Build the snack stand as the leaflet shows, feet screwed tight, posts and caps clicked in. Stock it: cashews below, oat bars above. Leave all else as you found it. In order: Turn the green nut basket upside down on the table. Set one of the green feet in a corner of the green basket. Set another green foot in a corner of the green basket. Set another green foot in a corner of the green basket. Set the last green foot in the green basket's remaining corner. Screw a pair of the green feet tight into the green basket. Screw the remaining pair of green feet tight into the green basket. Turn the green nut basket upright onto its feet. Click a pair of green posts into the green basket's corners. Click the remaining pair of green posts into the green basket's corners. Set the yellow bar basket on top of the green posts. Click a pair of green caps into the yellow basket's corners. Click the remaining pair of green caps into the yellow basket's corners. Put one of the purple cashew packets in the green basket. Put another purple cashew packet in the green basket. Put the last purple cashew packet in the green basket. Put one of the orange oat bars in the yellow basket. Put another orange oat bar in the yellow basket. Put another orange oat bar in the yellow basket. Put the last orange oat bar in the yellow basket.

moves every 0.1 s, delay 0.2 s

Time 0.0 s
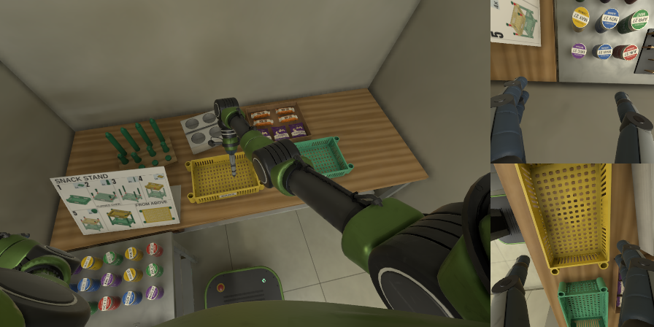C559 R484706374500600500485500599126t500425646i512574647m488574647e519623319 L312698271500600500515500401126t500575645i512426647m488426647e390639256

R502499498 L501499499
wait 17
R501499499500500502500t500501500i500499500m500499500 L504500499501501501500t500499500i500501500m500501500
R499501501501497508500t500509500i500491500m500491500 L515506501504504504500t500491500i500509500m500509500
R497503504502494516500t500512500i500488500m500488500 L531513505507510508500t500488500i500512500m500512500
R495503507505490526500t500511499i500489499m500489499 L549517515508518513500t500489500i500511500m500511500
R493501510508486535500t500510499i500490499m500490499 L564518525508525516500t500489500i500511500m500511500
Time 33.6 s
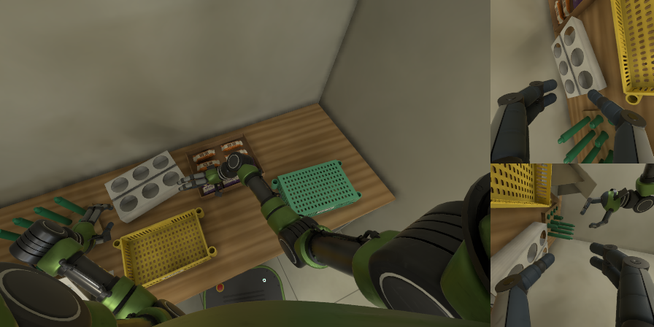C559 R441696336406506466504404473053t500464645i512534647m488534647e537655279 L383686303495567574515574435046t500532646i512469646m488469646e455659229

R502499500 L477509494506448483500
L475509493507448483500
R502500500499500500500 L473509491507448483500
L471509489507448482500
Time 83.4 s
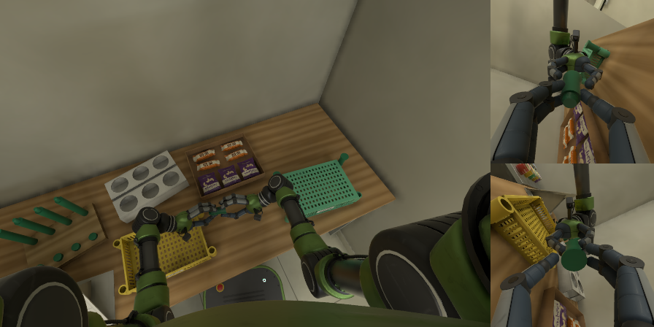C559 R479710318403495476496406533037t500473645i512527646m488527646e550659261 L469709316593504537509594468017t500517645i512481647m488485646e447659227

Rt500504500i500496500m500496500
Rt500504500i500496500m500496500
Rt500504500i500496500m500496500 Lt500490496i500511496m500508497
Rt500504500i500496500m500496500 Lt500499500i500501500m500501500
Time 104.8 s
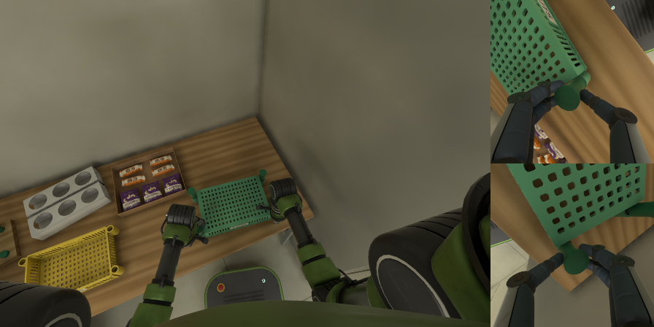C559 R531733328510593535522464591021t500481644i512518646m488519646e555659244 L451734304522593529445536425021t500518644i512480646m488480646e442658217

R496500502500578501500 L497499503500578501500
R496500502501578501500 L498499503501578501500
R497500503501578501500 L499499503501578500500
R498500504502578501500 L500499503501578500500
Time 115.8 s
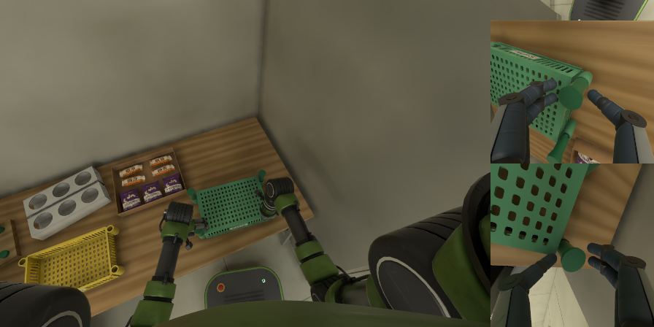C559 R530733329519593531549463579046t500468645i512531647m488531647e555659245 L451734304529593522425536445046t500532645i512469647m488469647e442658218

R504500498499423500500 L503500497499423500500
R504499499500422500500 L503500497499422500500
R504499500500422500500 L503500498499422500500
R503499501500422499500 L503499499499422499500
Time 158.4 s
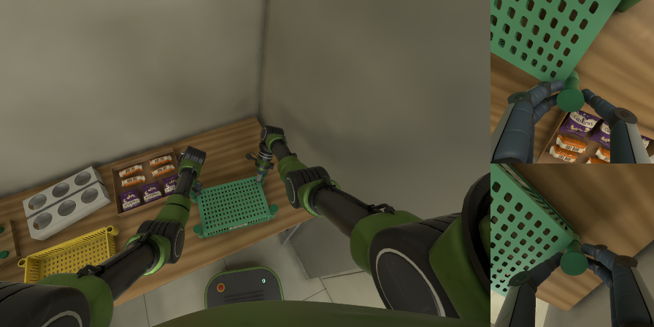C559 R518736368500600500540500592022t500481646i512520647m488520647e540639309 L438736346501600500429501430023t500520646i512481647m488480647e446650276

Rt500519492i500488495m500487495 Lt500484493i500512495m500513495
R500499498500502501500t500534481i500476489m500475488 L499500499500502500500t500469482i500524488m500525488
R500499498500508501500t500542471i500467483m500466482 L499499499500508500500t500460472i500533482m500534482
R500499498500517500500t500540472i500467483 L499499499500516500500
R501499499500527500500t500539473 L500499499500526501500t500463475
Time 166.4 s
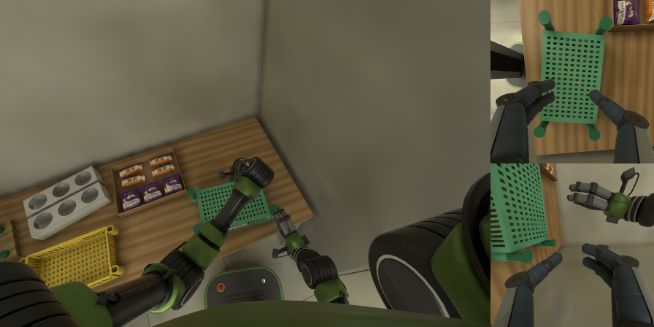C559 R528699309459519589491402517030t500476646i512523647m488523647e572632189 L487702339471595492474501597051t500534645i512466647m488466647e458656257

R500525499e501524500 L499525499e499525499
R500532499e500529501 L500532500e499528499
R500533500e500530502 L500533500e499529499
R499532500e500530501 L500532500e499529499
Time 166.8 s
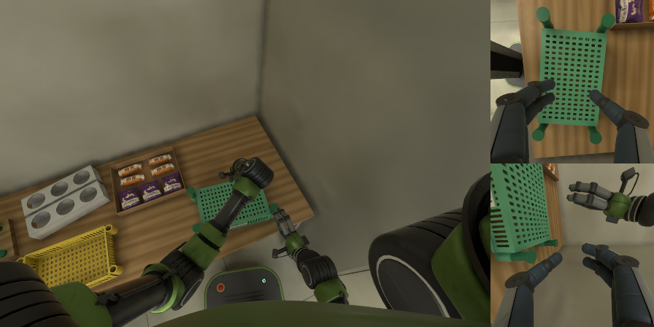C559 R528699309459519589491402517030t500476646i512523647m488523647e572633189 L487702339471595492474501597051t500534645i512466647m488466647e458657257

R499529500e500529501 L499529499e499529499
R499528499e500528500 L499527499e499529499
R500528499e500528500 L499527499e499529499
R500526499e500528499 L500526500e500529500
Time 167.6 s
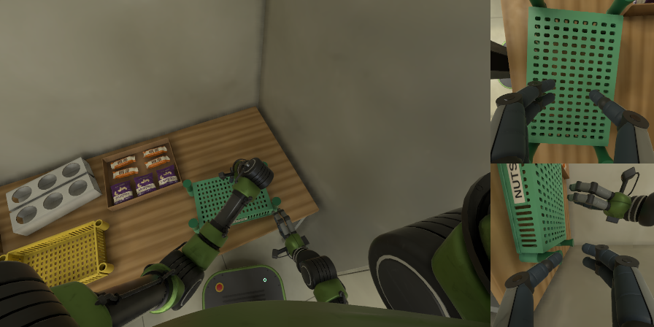C559 R528699309459519589491402517030t500476646i512523647m488523647e572633189 L487703339471595492474501597051t500534645i512466647m488466647e458657257

hold
hold
hold
hold
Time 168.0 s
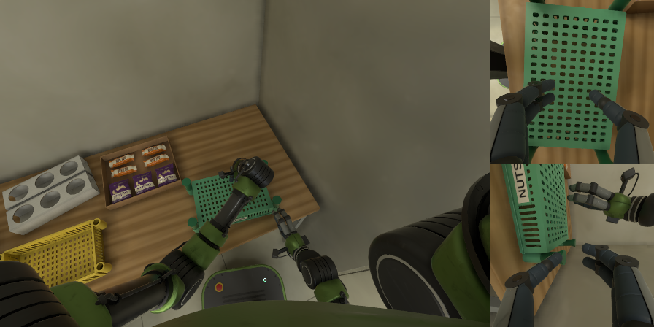C559 R528699309459519589491402517030t500476646i512523647m488523647e572632189 L487702339471595492474501597051t500534645i512466647m488466647e458656257

R496502500501497497500 L513498501501500498500
R492504500501493493500 L529497501502501497500
R488507499502488489500 L550495497502502498500
R485510499503485486500 L565493490501502499500
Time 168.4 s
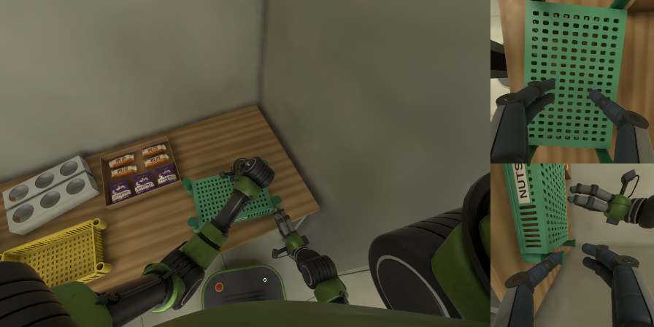C559 R527699310457519588488402516030t500476646i512523647m488523647e573633190 L491702339472596492474500597051t500534645i512466647m488466647e459656258

R484512498503482483500 L575488486500502500500
R483512498503482483500 L579483485499501500500
R485510498503484484500 L580483485499499500500
R488509498503487487500 L577489486499497500500
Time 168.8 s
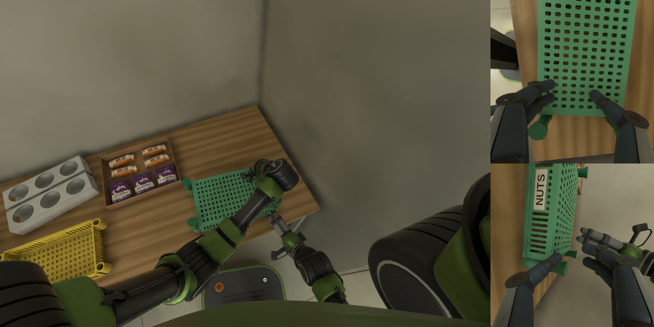C559 R522703309445525580470405509030t500476646i512523647m488523647e576635194 L512699336472596494476500597051t500534645i512466647m488466647e470652263

R492505499502491492500 L562504487500497500500
L544518489500497500500
R497501499 L521526491
L506526494
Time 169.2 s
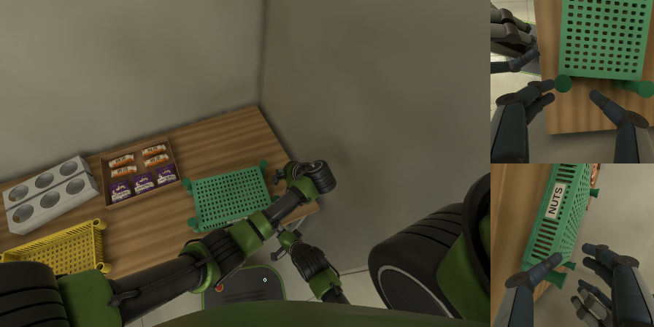C559 R518705308439529574459409502030t500476646i512523647m488523647e578637197 L534698332472596492474500596051t500534645i512466647m488466647e485643268

R498500499 L498518496
L498510498
hold
L499501499
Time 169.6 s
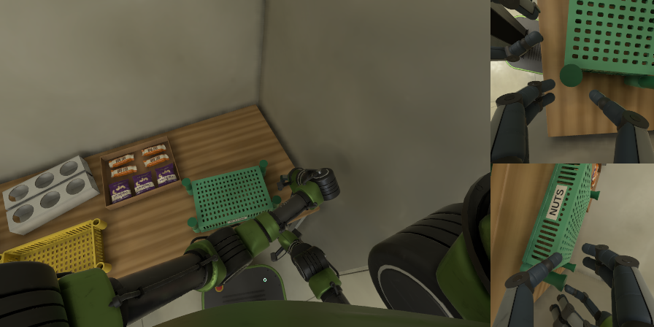C559 R518705308439529573459409502030t500476646i512523647m488523647e578637197 L536705331472596492473500596051t500534645i512466647m488466647e487642268

hold
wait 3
R498500500 L498499500
hold
hold
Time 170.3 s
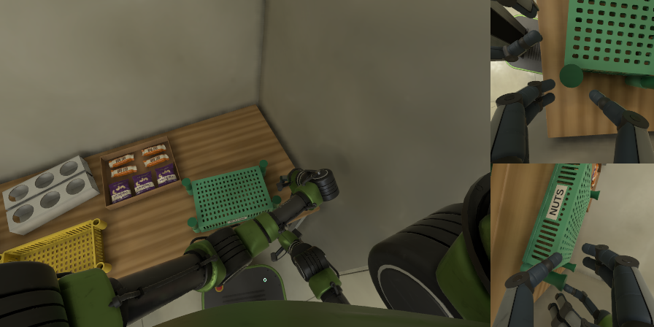C559 R518706308439529573459409502030t500476646i512523647m488523647e578637197 L536706331472596492473500596051t500534645i512466647m488466647e487642268

R498500499
hold
hold
hold
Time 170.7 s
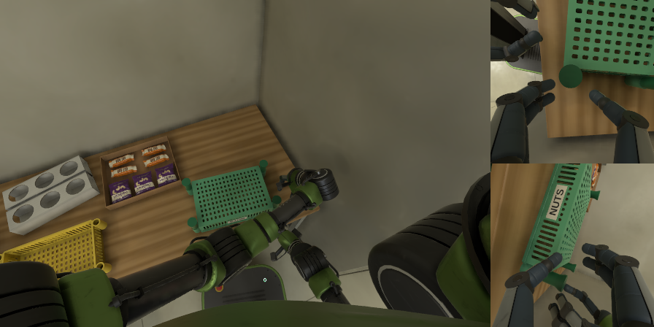C559 R518706309439529573459409502030t500476646i512523647m488523647e579637197 L535705331472596492473500596051t500534645i512466647m488466647e486643268

L497507498
L494516497
L491527496
L489534495
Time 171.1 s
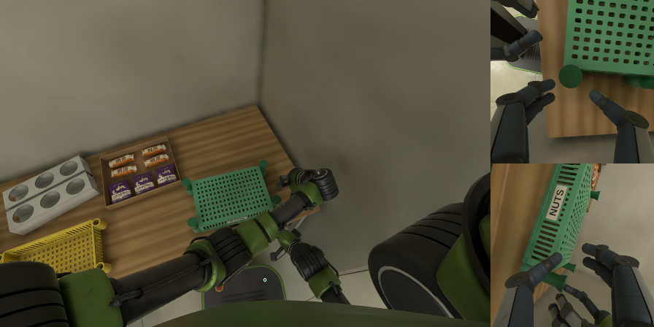C559 R518706309439529573459409502030t500476646i512523647m488523647e579637198 L535706331472596492473500596051t500534645i512466647m488466647e486643268

L488538494
L488538495
L490533496
L492526497t500496501i500504500m500504500
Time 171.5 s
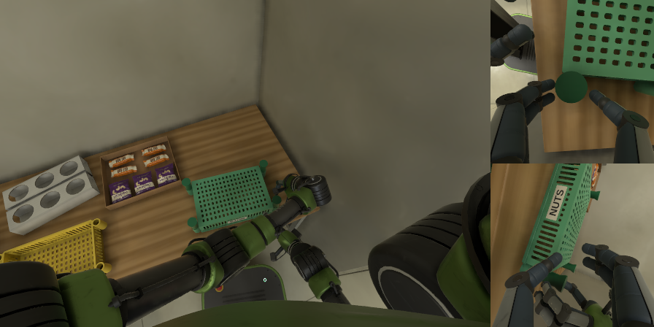C559 R518706309439529573459409502030t500476646i512523647m488523647e579637198 L532717330472596492473500596051t500534645i512466647m488466647e485644267

L495516498i500505500m500505500
Lt500495500i500505500m500505500
L498502499t500494500i500505500m500505500
Lt500494500i500505500m500505500
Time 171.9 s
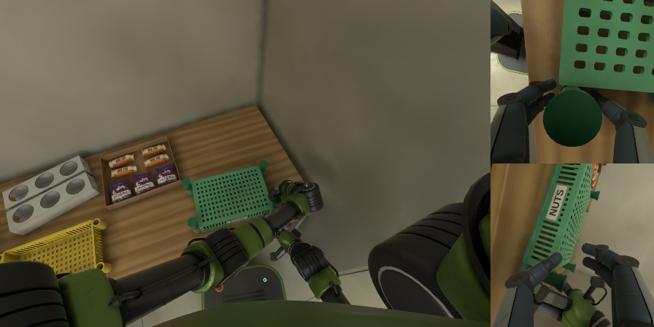C559 R518706309439529573459409502030t500476646i512523647m488523647e579637197 L530725329472596492473500596045t500531646i512470647m488470647e485644268

Lt500495500i500505500m500506500
Lt500494500i500505500m500505500
Lt500494500i500505500m500505500
Lt500495500i500505500m500505500
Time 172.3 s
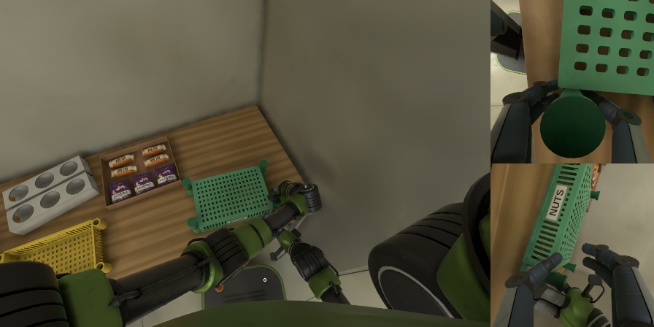C559 R518706309439529573459409502030t500476646i512523647m488523647e579637198 L530726329472596492473500596032t500525646i512475647m488476647e485644267

Lt500499500i500501500m500506500
Lt500492497i500506498m500506498
Lt500476489i500518493m500517493
Lt500464479i500529487m500528487
Lt500462476i500531485m500531485
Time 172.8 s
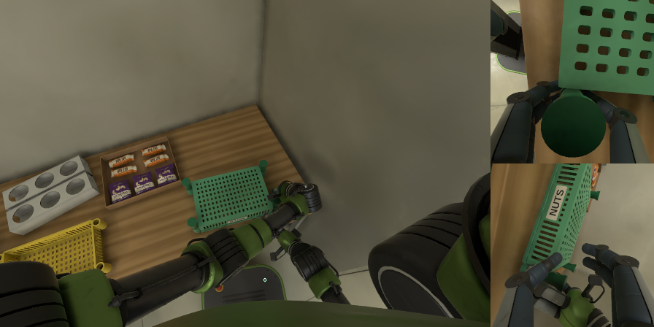C559 R518706309439529573459409502030t500476646i512523647m488523647e579637198 L530726329472596492473500596023t500520645i512479646m488480647e485644267

L499497500501500499500t500464477
L499487500502500496500t500465478m500531485
L497474499503500492500t500465479i500532485
L495458498504500487500
L493445498505500482500
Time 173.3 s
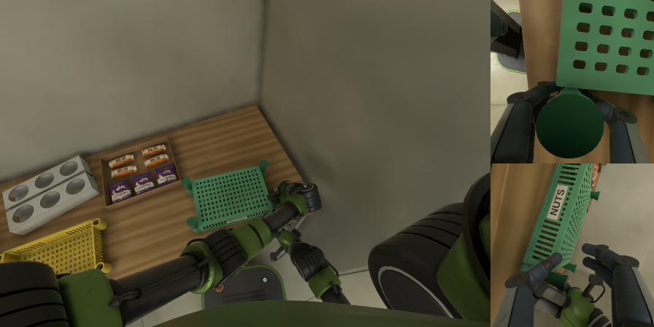C559 R518706308439529573459409502030t500476646i512523647m488523647e579637197 L530724329474596493473500596021t500518644i512479646m488480646e481646265

L491436498506500480500
L490433497506500478500
L488432498507500478500
L487433498507500477500
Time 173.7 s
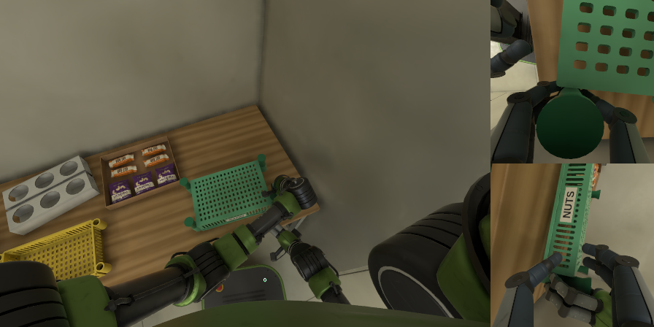C559 R518706309439529573459409502030t500476646i512523647m488523647e579637198 L528707329493600498472500596021t500518644i512479646m488481646e469653257

L485433498507500476500
R500498501500500499500 L484434498507500475500
R503490508498501497500 L482435498508500475500
R507480518497502493500 L480436498508500474500
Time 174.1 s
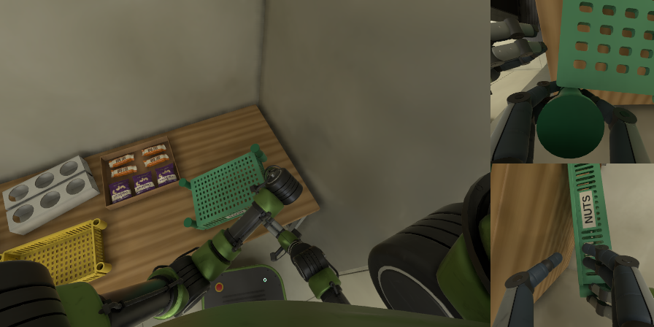C559 R518706309439529573459409502030t500476646i512523647m488523647e579637197 L525686329519598505472501596021t500518644i512479646m488481646e458657251

R512469530495503490500 L477437498508500472500
R516460539493504487500 L475439498508501471500
R519454544492504485500 L473443498509501470500
R520451545491504485500 L471449498509500469500
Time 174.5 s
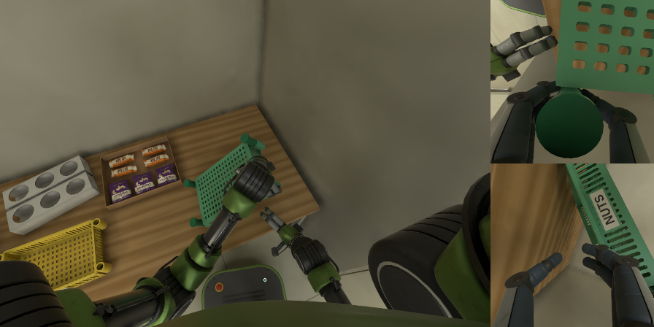C559 R521700315443536573452412506030t500476646i512523647m488523647e571640198 L520666329547587513472501596021t500518644i512479646m488481646e449659245

R518451544492504486500 L470456498509500469500
R515451542492503488500 L469464498509500468500
R510451539494500492500 L469472498509500468500
R505450535495497496500 L469480498509500468500
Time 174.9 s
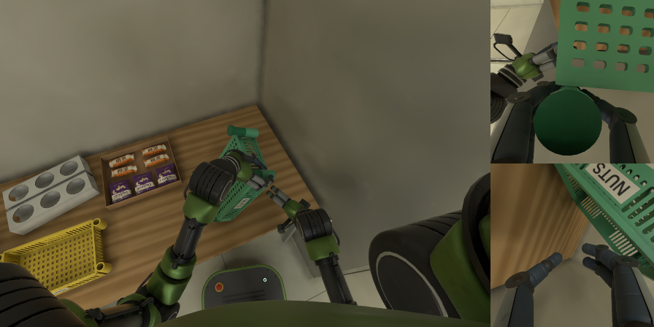C559 R527685329453551572439422516030t500476646i512523647m488523647e562649211 L511649328574565520473501596020t500517644i512479646m488481646e442660233

R498450530497494502500 L469486498509500468500
R491450524498491507500 L469490498509500468500
R482451518501487514500 L472493499508499471500
R473451513503483521500 L477495499507499476500
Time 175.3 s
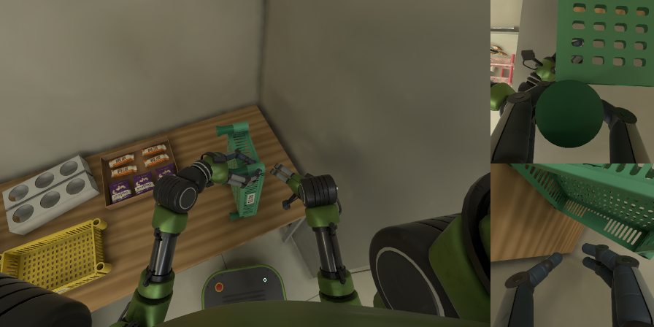C559 R528669341452557567436425518030t500476646i512523647m488523647e556657229 L502643328591533524474501597020t500517644i512479646m488482646e440658218

R466451508504479527500 L485496500505499484500
R462451504505477530500 Lt500466480i500534483m500528486
R464456502505479529500
R469463501505482525500
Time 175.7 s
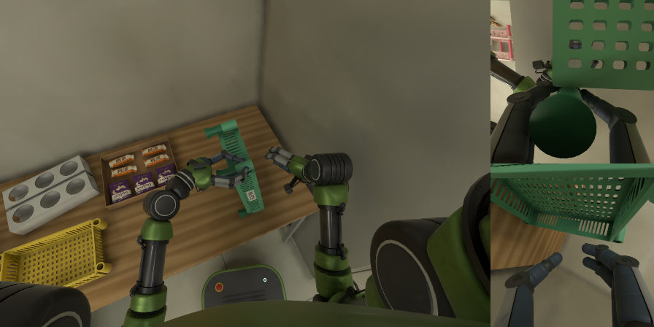C559 R519653345429542557452412505030t500476646i512523647m488523647e553659241 L495641328596508526474501596020t500517644i512479646m488482646e442657212

R480475500504488517500
hold
hold
R499498498
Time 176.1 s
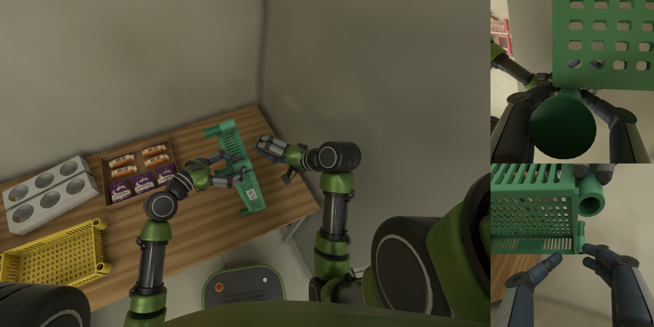C559 R509642345412519544476403495030t500476646i512523647m488523647e552659246 L495641328596506526474501596020t500517644i512479646m488482646e442657212

hold
hold
hold
hold
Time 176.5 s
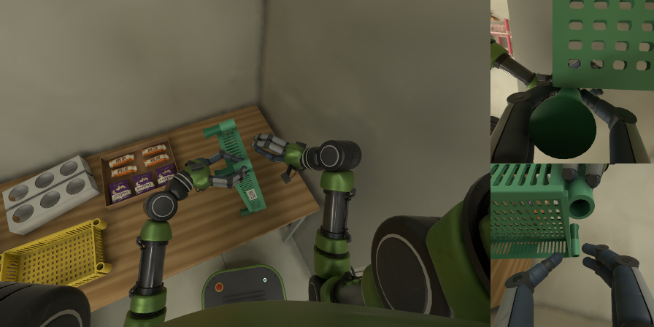C559 R509641345411517543478403494030t500476646i512523647m488523647e552659247 L495640328596506526474501596020t500517644i512479646m488482646e442657212

L501499498
R501500498
hold
hold
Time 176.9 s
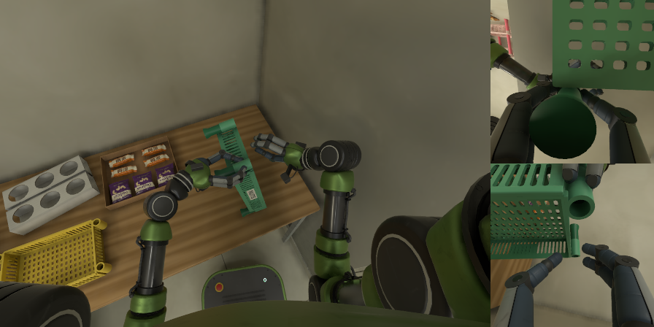C559 R509641345411517543478403494030t500476646i512523647m488523647e552659246 L495640328596506526474501596020t500517644i512479646m488482646e442657212

R500499499
hold
hold
R494502501498499500500
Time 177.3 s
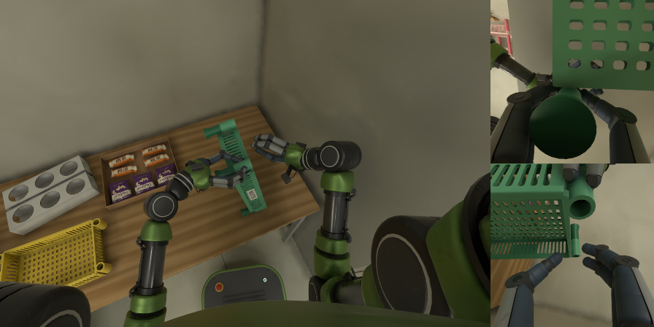C559 R509641345411517543478403494030t500476646i512523647m488523647e552659246 L495640328596506526474501596020t500517644i512479646m488482646e442657212

R488505503496499500500 Lt500467481
R479508507494498501500
R472511509493497501500
R469511511494498501500
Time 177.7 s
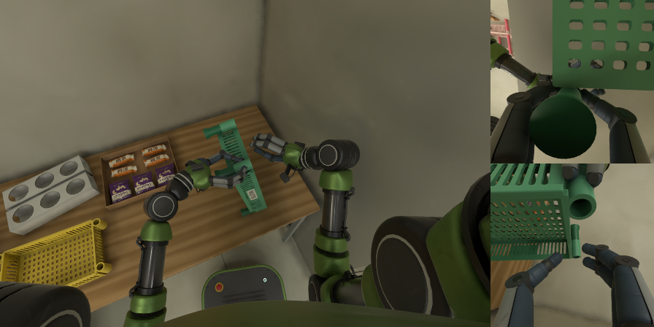C559 R507642346411518541478403496030t500476646i512523647m488523647e552660249 L495640328596506526474501596020t500517644i512479646m488482646e442657212

R470509511496498500500
R475506509498499500500
R481504506t500505500i500496500m500496500
R488502503i500495500m500495500
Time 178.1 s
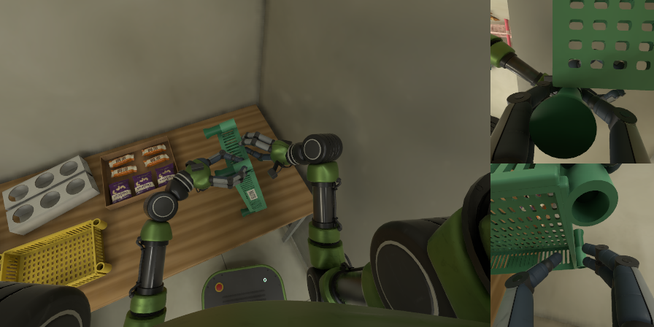C559 R497646349410520538479402501030t500476646i512523647m488523647e552660254 L495641328596506526474501596020t500517644i512479646m488483646e442657212

Rt500505500i500495500m500495500
Rt500505500i500495500m500495500
Rt500505500i500495500m500495500
Rt500505500i500495500m500495500
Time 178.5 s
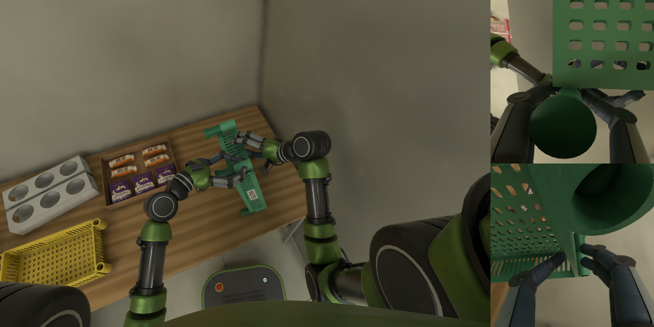C559 R493647351410520538479402502020t500481646i512518647m488518647e552660255 L495640328596506526474501596020t500517644i512479646m488483646e442657212

Rt500505500i500495500m500495500
Rt500505500i500495500m500495500
Rt500505500i500495500m500495500 Lt500467482i500535482
Rt500506500i500495500m500495500
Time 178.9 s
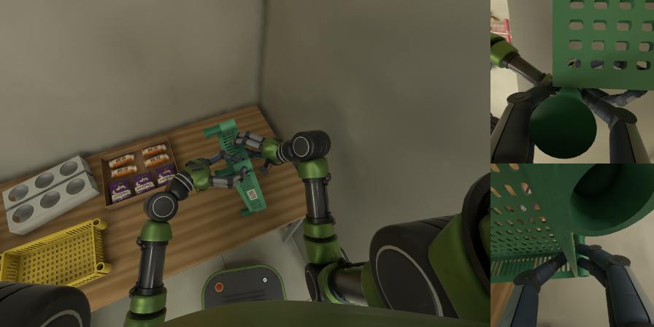C559 R493647351410520538479402502008t500488646i512512647m488512647e552660255 L495640328596506526474501596020t500517644i512479646m488483646e442657212

Rt500503500i500495500m500495500 Lt500474488i500527488m500522491
Rt500506497i500496498m500495498 Lt500491497i500510497m500508498
Rt500519489i500486492m500485492 Lt500501500i500499500m500499500
Rt500530480i500477487m500477487 Lt500502500i500498500m500498500
